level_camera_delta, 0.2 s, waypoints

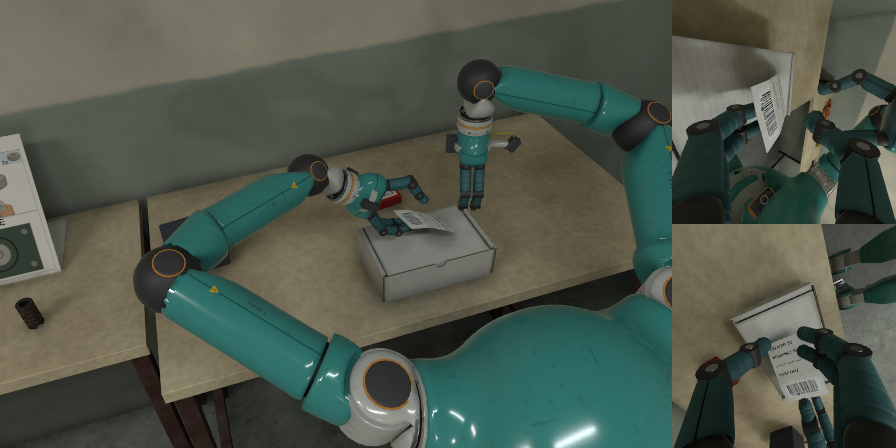R 210 673 858, -1 100 -4, -5 -4 -100, 28, tips 0 -23 145, 12 22 146, -12 22 146. L 104 683 834, 78 57 24, 55 -82 16, 44, tips 0 31 145, 12 -30 146, -12 -30 146. Base. Camera 837, -4 65 76, 100 6 0

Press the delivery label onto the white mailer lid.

R480510500501474500501t500500500i500500501m500500501 L495525500500501500501t500500500i500501500m500500500 B501500500
